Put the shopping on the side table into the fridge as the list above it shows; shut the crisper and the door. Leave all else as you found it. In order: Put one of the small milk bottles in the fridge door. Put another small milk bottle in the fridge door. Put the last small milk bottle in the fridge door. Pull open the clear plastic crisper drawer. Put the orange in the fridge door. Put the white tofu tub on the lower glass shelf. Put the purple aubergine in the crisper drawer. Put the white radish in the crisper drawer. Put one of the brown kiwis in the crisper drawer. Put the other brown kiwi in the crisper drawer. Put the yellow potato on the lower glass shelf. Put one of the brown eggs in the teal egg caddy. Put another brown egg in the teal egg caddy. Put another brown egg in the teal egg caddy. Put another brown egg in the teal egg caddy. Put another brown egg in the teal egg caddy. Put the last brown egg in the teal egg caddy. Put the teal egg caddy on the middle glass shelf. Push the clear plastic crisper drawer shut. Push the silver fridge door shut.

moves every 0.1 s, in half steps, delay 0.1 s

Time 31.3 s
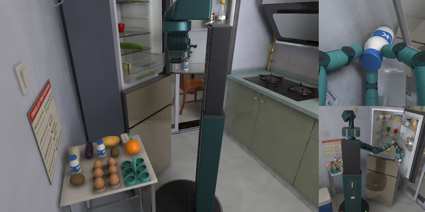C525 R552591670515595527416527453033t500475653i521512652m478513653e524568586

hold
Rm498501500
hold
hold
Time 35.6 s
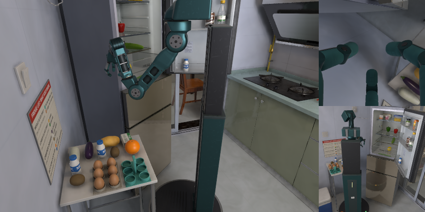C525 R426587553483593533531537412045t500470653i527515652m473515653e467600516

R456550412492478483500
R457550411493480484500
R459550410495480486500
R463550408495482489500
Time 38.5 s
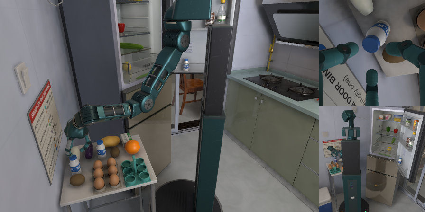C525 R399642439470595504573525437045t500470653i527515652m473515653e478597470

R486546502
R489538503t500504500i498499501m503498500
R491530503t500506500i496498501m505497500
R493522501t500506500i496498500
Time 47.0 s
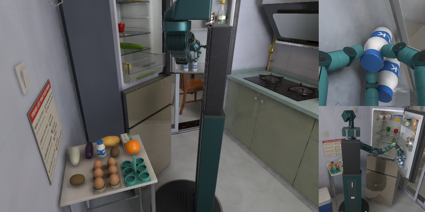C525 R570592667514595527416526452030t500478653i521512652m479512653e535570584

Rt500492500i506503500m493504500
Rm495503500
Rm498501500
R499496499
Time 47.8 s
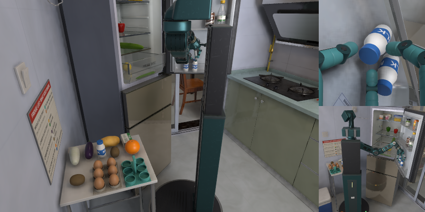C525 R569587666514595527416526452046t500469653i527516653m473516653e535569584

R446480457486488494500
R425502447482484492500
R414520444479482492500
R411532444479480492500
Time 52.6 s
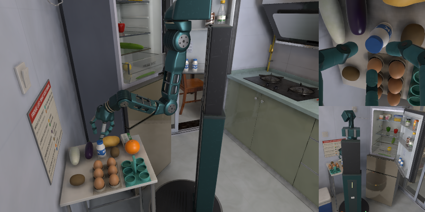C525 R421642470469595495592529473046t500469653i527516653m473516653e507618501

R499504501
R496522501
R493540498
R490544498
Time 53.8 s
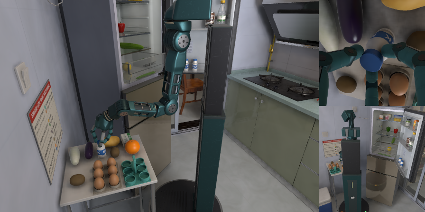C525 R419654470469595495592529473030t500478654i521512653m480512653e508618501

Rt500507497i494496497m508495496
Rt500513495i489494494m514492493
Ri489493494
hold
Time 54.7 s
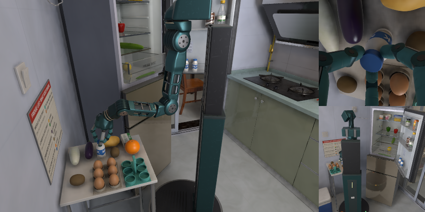C525 R418653471468595495591529471027t500480653i519511652m480511653e508618501

R485436548490524507500i488493494m514491493
R487430565491530505500t500512495i486493493m516490492
R491430578493534504500t500513494i485492492m517490491
R499440589496536501500t500514494i484491492m518489491
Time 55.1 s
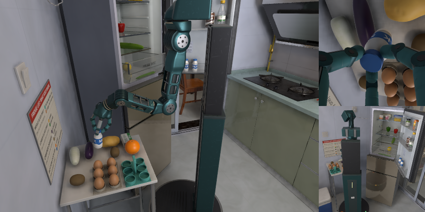C525 R415640481463593494584530454027t500480653i519511652m480511652e506617502

R510454598500536497500
R520466602503536492500
R528474603505536490500
R534480603505536490500
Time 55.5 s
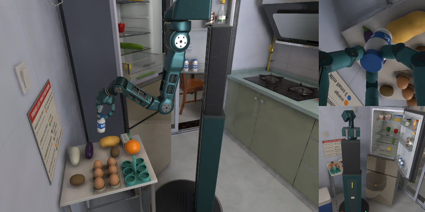C525 R417630502465594502569528433026t500480652i519511652m480511652e503617503

R537484600505538490500
R538486596505538490500
R543486592505538490500
R546486589503538492500
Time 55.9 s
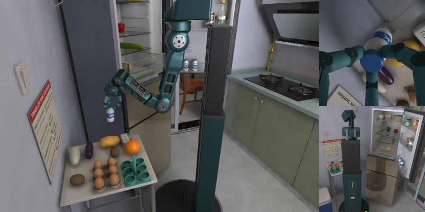C525 R425626524473595513549525417026t500480652i519511652m480511652e500617506

R547484588502538493500
R549484583502540493500
R549486581503540494500
R552484578504538496500
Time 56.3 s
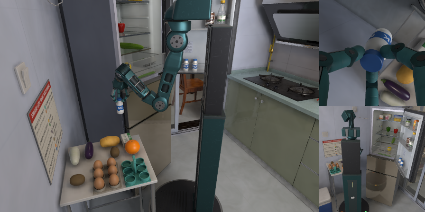C525 R435623543483597520525524406026t500480652i519511652m480511652e498616510

R553482576504538496500
R556480577503540497500
R557480575503540497500
R559480574503538497500
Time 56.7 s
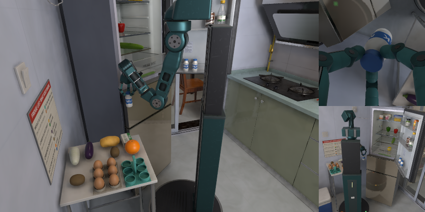C525 R447619560492596525497525403026t500480652i519511652m480511652e496615515

R559478574506538497500i484492491m518489491
R562476574506540497500i484492491m518489491
R564472574506540500500i484492491m518489491
R569470576507538499500i484492492m518489491
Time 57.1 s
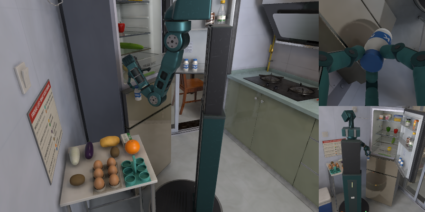C525 R462614578503596529466528410026t500480652i519511652m480511652e493613525

R571468576507538499500i484492492m518489491
R574468573506536497500i484492492m518489491
R577466570506536497500i483492492m518489491
R580466567506536497500i483492492m518489491
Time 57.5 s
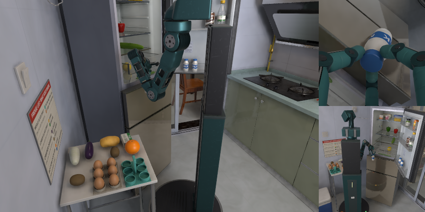C525 R476608593511595531445531422026t500480652i519511652m480511653e492610533

R583464565504534499500i483492491m518489491
R585462560506530500500i483492491m518489491
R586462559507530499500i483492491m518489491
R586460556506528497500i483492491m518489491
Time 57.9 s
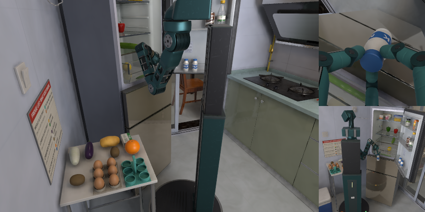C525 R495601607519594530428534440026t500480652i519511652m480511653e493605546

R586458553506526497500i483492491m518489491
R589458551507524496500i483493491m518489491
R589458548507522496500i483493491m518489491
R591458546507520496500i483493491m518489491
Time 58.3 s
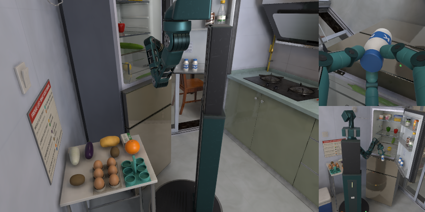C525 R514592619526592529418537457026t500480652i519511652m480511653e499599559

R592456545509518495500i483493492m518489491
R592456542509516495500i483493491m518489491
R592456542510514493500i483493491
R592456542511512495500i483493491
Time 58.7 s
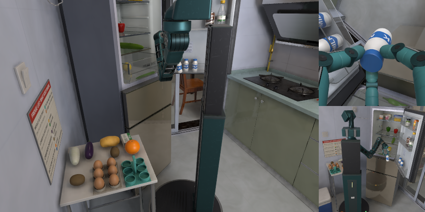C525 R534583629533590529414541470026t500480652i519511652m480511653e507592569

R591456541513512493500i483493492m518489491
R591458541513510493500i483493492m518489491
R591460544513508493500t499513494i483493491
R592464548514504495500i483493491
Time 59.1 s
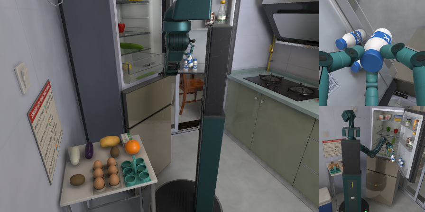C525 R555574638540585533414547482026t500480652i519511652m480511653e518585576

R592472551514500498500i483493491
R587486558511496503500i483493492m517489491
R580504562507490507500i483493492m517489491
R565524557498484513500i483493491m518489490
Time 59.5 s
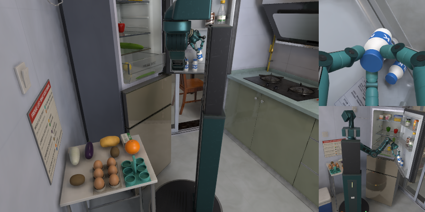C525 R577568652540582541414548486026t500480652i519511652m480511653e533576581

R545540548488480514500i483493491m518489490
R527548538478476512500i483493491m518489490
R515550527476474509500t499513495i483493491m517489491
R509548519477476508500t499513495i483493491m517489491
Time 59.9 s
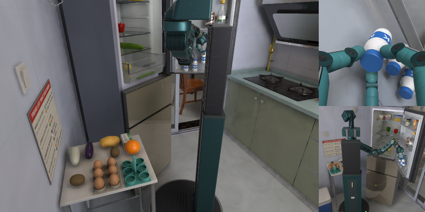C525 R586576661527589537412539471026t500480652i519511652m481511652e540570583

R505548514481482507500t499513495i483493491m517489491
R504544510489488503500t499513494i483493491m517489491
R501540507493492501500t499513494i483493491m517489491
R500530503t499513494i483493491m517489491
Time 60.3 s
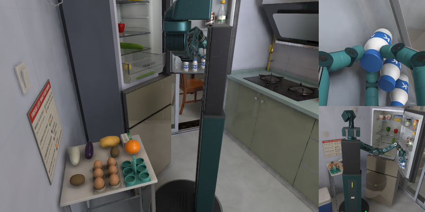C525 R588586664519594527416530455026t500480653i519511652m481511653e544566583

R501520501500498500500t499513494i483493491m517489491
R500510500t499513494i483493491m517489491
Rt499513494i483493491m517489491
Rt499513494i483493491m517489491
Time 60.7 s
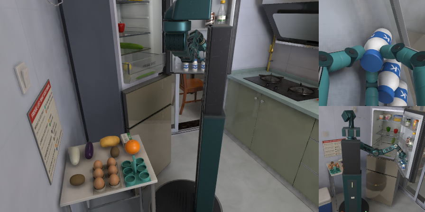C525 R588591665518595526417529452026t500480652i519511652m480511653e544567583

Rt499513494i483493491m517489491
R500500500t499510496i487495494m513491494
Rt500503499i495498498m505497498
R500500500t500499500i501500500m499500500
Rt500499500i501501500
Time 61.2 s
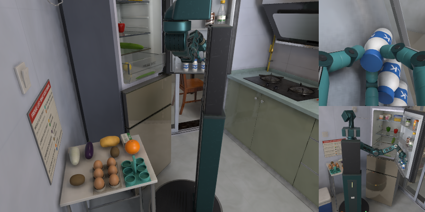C525 R588592665518595526417529453027t500479653i519511652m480512653e544567583

Rt500498500i502501500m499501500
R499500499i502501500m498501500
Rt500494499i505503500m495503499
Rt500491499i507504500m493504499
Ri505503500m495503500
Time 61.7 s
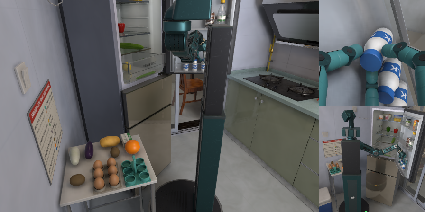C525 R588592665518595527417529453034t500476653i522513652m477513653e544567583

Rt500496500i503502500
R500496497
R496480493
R490462487
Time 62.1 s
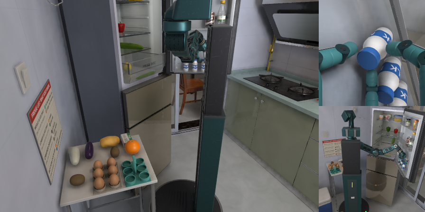C525 R588591664518595527417529453047t500468652i527516652m472516653e544567583

R476452481499502499500
R460454472499504499500t500497500i503502500m498501500
R433464467499506496500t500492500i508504500m493504500
R413476464499510493500t500492500
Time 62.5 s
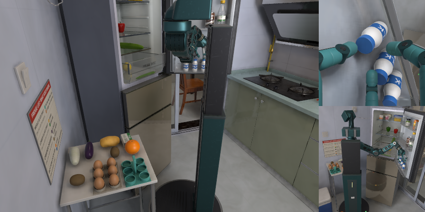C525 R583582660519595526416530454048t500468652i528516652m472516653e541568583

R399484466500510492500
R395488470503508492500
R395490473504506493500
R396492472507506496500
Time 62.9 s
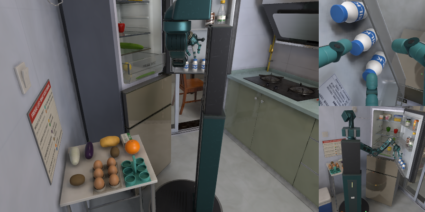C525 R563578653526593526416535460063t500460652i534520652m465520653e527575582

R395492473511504497500
R393490474513502499500
R395490476516502502500
R396492477520500503500
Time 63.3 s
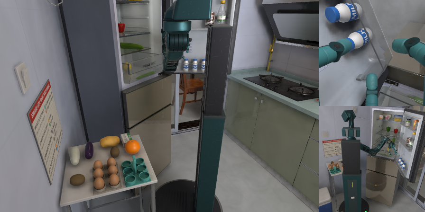C525 R540576648529590533415540465064t500460652i535520652m465520653e512581579

R397494476521498505500
R397492476520498506500
R396492474520496509500
R397496473521494510500
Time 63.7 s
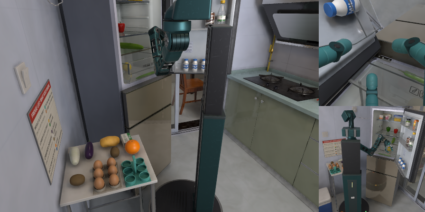C525 R517574643526584547414543471064t500460652i535520652m465520653e499585573

R399500472519490512500
R400502470518488510500
R406502470515488510500
R416504472512488510500
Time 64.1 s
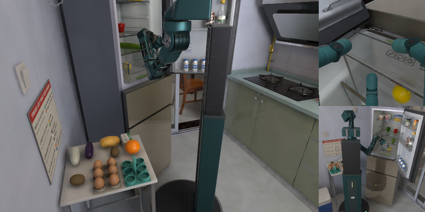C525 R492573636515577562413540471064t500460652i535520652m465520653e486591562

R434504477511490509500
R451504483507492507500
R472502491
R492500497501498501500
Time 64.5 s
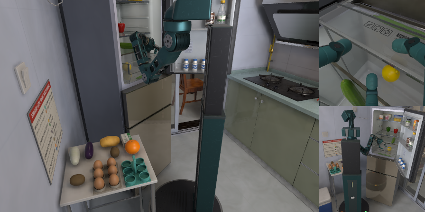C525 R479574632507573568413537469064t500460652i535520652m465520653e482593557

hold
hold
hold
hold
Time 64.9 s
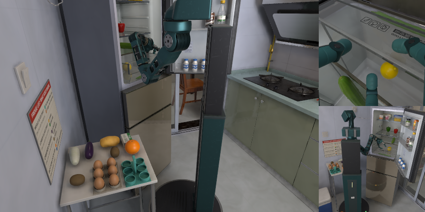C525 R478574632506573568413537468064t500460652i535520652m465520653e482593557

R497522503
R496544504
R497550503
R497542500
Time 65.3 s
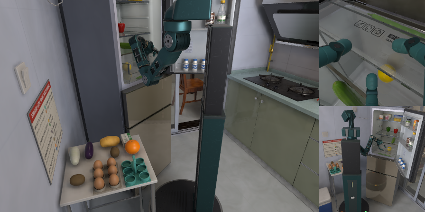C525 R478581633506573568413537468064t500460652i535520652m465520653e484596554

R499532499
R503524497
R507514496
R510504493
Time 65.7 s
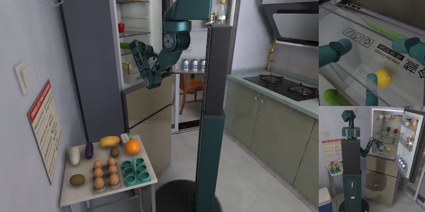C525 R478586632506573568413537468064t500460652i535520652m465520653e486599551

R512500492
R513500490
R514500489
R516500488
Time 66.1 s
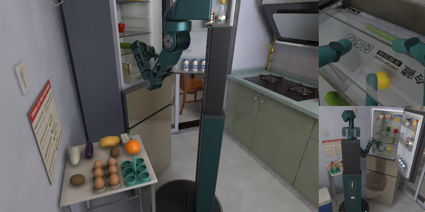C525 R480587630506573569413537468064t500460652i535520652m465520653e488600550

R519500485
R520498484
R525498482
R530498477500502500500m508496499
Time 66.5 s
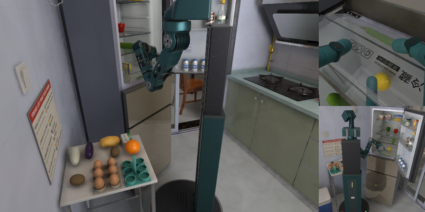C525 R484587628506573568413537468070t500460652i535520652m457525653e490603549

R535496473m511494498
R535496473m513492498
R530496477m514492498
R527496480m515491498
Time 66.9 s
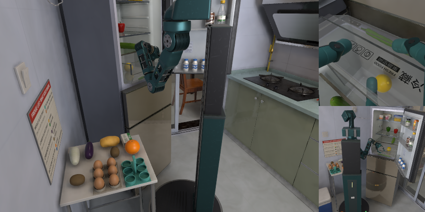C525 R489587624507573568413537469069t500460652i535520652m458524653e492604547

R525498479m515491497
R525498479m515491497
R525498482m514492497
R523498484m514492498
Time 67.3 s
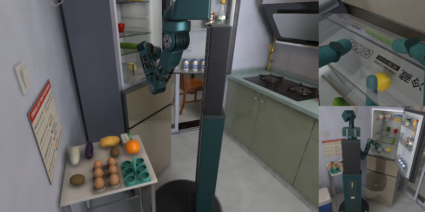C525 R492587621506573568413537468065t500460652i535520652m464521652e494606545

R520498486
R517498486
R516498488
R516498491
